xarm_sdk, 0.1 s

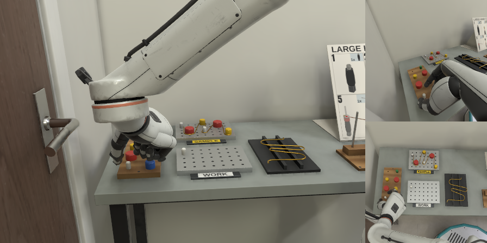R 693 1 877, 58 -11 -81, -18 -98 0, 22, tips 21 36 177, 21 97 178, 9 62 105, -14 57 93, -30 55 85. Camera 222 514 1196, 49 -80 -33, -86 -51 -3
arm.set_servo_cartesian([693.2, 1.2, 877.0, 179.8, -36.1, -10.3])
arm.set_gripper_position(137)
arm.move_thumb(21.3, 36.2, 176.5)
arm.move_index(21.3, 97.2, 178.4)
arm.move_middle(9.0, 61.8, 104.8)
arm.move_ring(-13.8, 57.3, 93.3)
arm.move_little(-30.1, 55.4, 84.7)

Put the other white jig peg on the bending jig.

arm.set_servo_cartesian([692.5, 1.6, 873.7, 180.1, -36.2, -10.2])
arm.move_thumb(21.4, 36.2, 176.5)
arm.move_index(21.2, 97.3, 178.3)
arm.move_middle(8.4, 62.1, 104.8)
arm.move_ring(-13.9, 57.3, 93.4)
arm.move_little(-29.6, 55.5, 84.9)
